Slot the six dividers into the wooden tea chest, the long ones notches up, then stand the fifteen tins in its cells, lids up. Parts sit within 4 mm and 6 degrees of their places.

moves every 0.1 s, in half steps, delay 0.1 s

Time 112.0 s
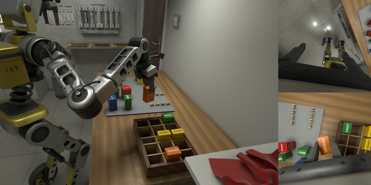C528 R518581406529594518552501414031e457564351 L358526531500600500583500444110e292487508

R560502377497522499500e484502490
R560500377497520499500e493496494
R560500377497520499500e501490497
R560500377497520499500e510486502
R560500377497520499500e519480507
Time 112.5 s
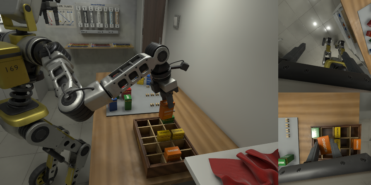C528 R534581374531594513535501406031e456563349 L358526531500600500583500444110e292487508

R557506381497520499500e522476510
R551516392497518499500e526478514
R536526426497512499500e518484509
R521530459497508499500e504496505
R509520482
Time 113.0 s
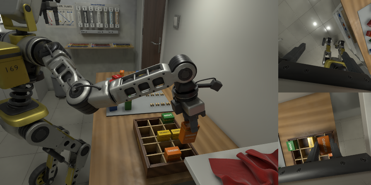C528 R546584349533594508522501402031e461558352 L358526531500600500583500444110e292487508

hold
hold
hold
R500504500
R501510502
R501520502
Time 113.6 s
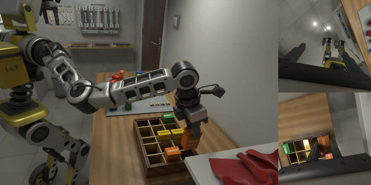C528 R547587347533594507520500402031e461558352 L358526531500600500583500444110e292487508

R500530500
R500542500
R500552500
R500558500
R500558500e492524502
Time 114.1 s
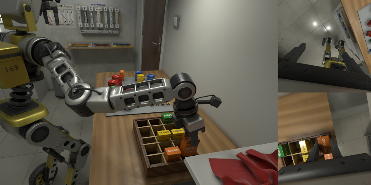C528 R547597347533594506520500402031e459561351 L358526531500600500583500444110e292487508

R500548500
R500536500
R500518500
hold
hold
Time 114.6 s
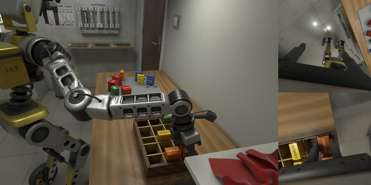C528 R547608347533594507520500402031e458565351 L358526531500600500583500444110e292487508

R500500500500500500511
hold
hold
hold
R500490500500500500527
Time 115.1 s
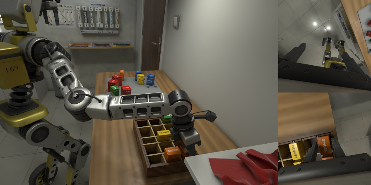C528 R547608347533594507520500402042e458565351 L358526531500600500583500444110e292487508

R500472500
R493450514500498500500
R481432540500496500500e488496493
R466440569500494500500e480508490
R453470597500494500500e472516487
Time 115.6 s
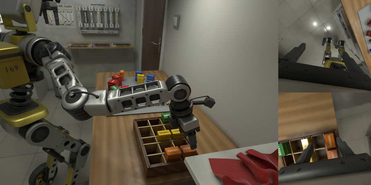C528 R543595355534594508523500403069e455564350 L358526531500600500583500444110e292487508

R442494613500492500500e471524489
R440502621501490502500e478522495
R440502621503490501500e488514499
R440502621503490501500e496508502
R440502621501490502500e506502504
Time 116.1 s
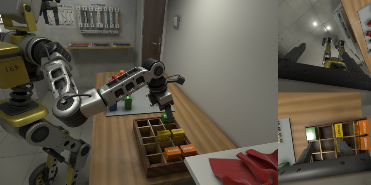C528 R527594387533594510530499405069e450568348 L358526531500600500583500444110e292487508

R440502623501490502500e520496510
R440502623501490502500e532490516
R442502622503490501500e541480521
R440502621503490501500e550470527
R440500621501490502500e560462534
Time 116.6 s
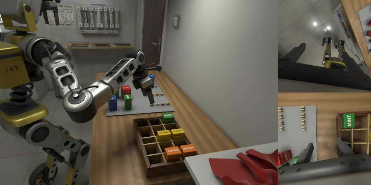C528 R511594419532594513539499408069e459564352 L358526531500600500583500444110e292487508

R440500621501490502500e570450547
R440500623503490501500e575436562
R441502620501492502500e579420574
R441500620501492502500
R440502621501490502500
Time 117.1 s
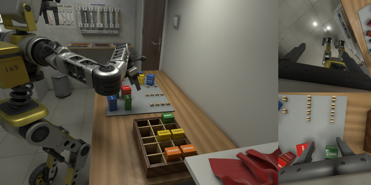C528 R495594451531594515546499411069e479545371 L358526531500600500583500444110e292487508

R440500621503490501500
R440500621503490501500
R440500623501490502500
R440500623500490500500
R440500623502490499500
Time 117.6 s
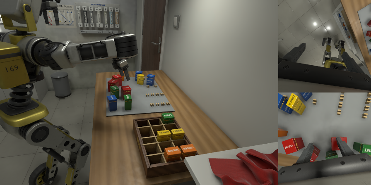C528 R479594483529594517554499416069e488528408 L358526531500600500583500444110e292487508

R441502620503490501500e482476632
R443506615503490501500e472484624
R454516595
R471526560501496502500
R487524528
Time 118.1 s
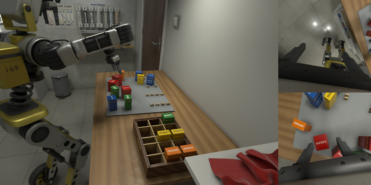C528 R466597508528594520559499419069e483525434 L358526531500600500583500444110e292487508

R496512511
hold
hold
hold
R502508499
R502518499
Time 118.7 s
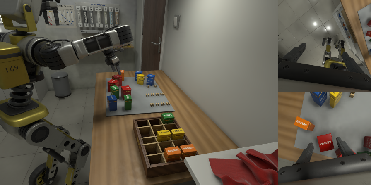C528 R465599510527594520560500420069e482526438 L358526531500600500583500444110e292487508

R500530500
R500538500
R500534500
R500524500
R500512500
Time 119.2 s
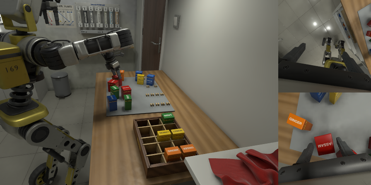C528 R465607510527594520560500420069e482530439 L358526531500600500583500444110e292487508

R500506500500498500460
R500502500500498500460
R500500500500500500460
R500500500500500500490
R500498500500500500490
R500482500500500500490
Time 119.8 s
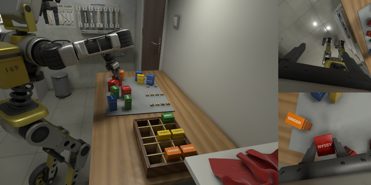C528 R465609510527594521560500420049e482531439 L358526531500600500583500444110e292487508

R500458500
R500420500e497458484
R503392496e495446476
R518392476500494500500e504454452
R536412454500488500500
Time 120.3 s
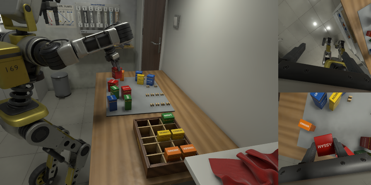C528 R467587508527594521562500421049e482521432 L358526531500600500583500444110e292487508

R559448428500480500500
R575482410500474500500
R582500402500472500500
R581500400499472498500
R579500399499472498500
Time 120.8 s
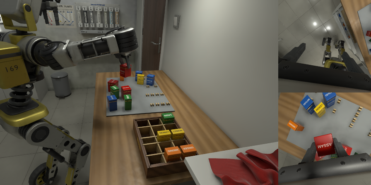C528 R484581488522594527576501435049e487525406 L358526531500600500583500444110e291487508

R579500399500472500500
R578500397498472501500
R574500395497472499500
R568500391499472498500
R566500390499472498500
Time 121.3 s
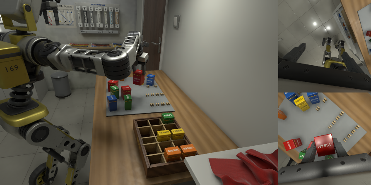C528 R507581457514594532592500460049e479543371 L358526531500600500583500444110e291487508

R562500387500472500500e460550448
R559500386498470501500
R554500384500470500500
R551500381497472499500
R548500380497472499500
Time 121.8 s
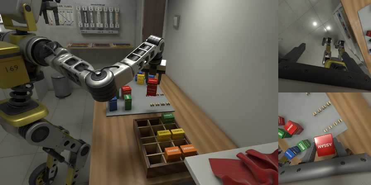C528 R523581425505594535599501486049e470554360 L358526531500600500583500444110e291487508

R547500379497472499500e489514492
R546500377499472498500e497508499
R545500380499472498500e507494506
R542506383497472499500
R539514394497474499500
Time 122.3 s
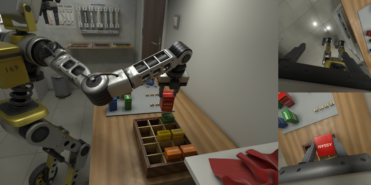C528 R534581395497594535600500509049e469555359 L358526531500600500583500444110e292487508

R528522427497482499500
R516528464497492499500
R507520488
hold
hold
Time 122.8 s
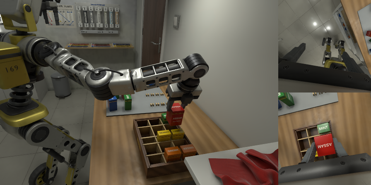C528 R539587382493594534598500520049e472551361 L358526531500600500583500444110e292487508

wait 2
R501502502
R499508503
R499520503
R500530500
R500542500
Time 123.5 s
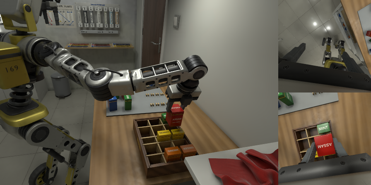C528 R539590382493594534598500520049e471552361 L358526531500600500583500444110e292487508

R500552500e496516497
R500558500
R502556499
R501548497
R500536500
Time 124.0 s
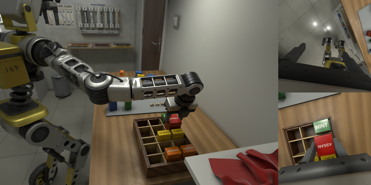C528 R539605382493594534598500520049e470555360 L358526531500600500583500444110e292487508

R500518500
R500504500
hold
hold
R500500500500498500511
hold
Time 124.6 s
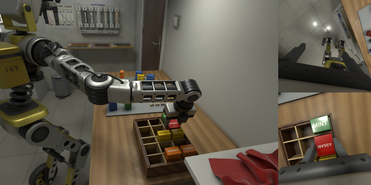C528 R539608382493594534598500520049e470555360 L358526531500600500583500444110e292487508

R500500500500500500500
hold
R500492500
R500474500
R492452511
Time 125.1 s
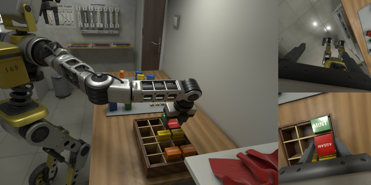C528 R539605382493594534598500520060e470555360 L358526531500600500583500444110e292487508

R477432526
R454440548e475522479
R432468572e466534474
R420492588500498500500e461534474
R413500593e467530480
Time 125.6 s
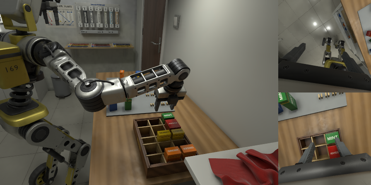C528 R527594394494594533598499520060e465559356 L358526531500600500583500444110e292487508

R414500595e476522487
R414502595e486514493
R413502593e492508497
R413502593503498501500e501500502
R415504593e510496507
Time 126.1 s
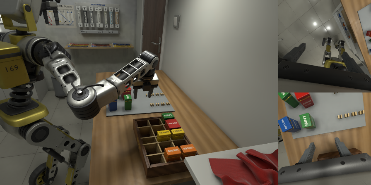C528 R502594422494594533598499521060e459563352 L358526531500600500583500444110e292487508

R418510589502498504500e518490511
R435518573e518488511
R459526544
R482524522
hold
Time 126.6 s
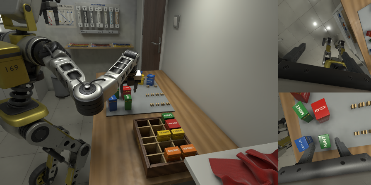C528 R488599437493594533598500522060e463561354 L358526531500600500583500444110e292487508

hold
R498500501
hold
R500506500500498500500
R500514500
R500524500
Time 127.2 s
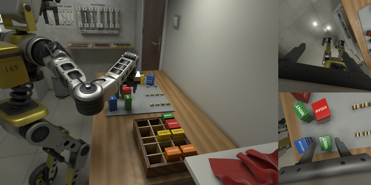C528 R487600437492594533597500523060e463561354 L358526531500600500583500444110e291487508

R500534500500498500500
R500536500
R500530500e496506497
R500518500
R500508500
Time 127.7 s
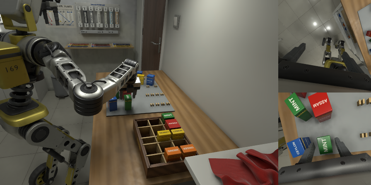C528 R487608437492594533597500524060e462561354 L358526531500600500583500444110e292488508

R500504500500498500460
R500502500500498500460
R500500500500500500460
R500500500500500500490
R500488500500500500490
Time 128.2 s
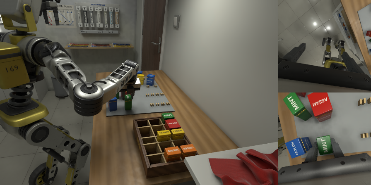C528 R487609437491594533597500524037e462561354 L358526531500600500583500444110e292487508

R500470500500500500490
R500438500
R500402500e514496511
R506390493500510500500e515498513
R518402478500526500500e507502506
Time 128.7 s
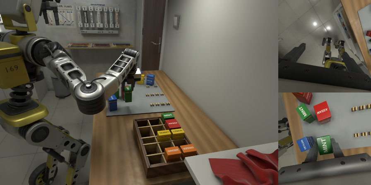C528 R488589437493594533598500522037e464560355 L358526531500600500583500444110e292487508

R532432461500540500500
R543470449500554500500
R548494442500562500500
R549500440500564500500
R549500440500562500500
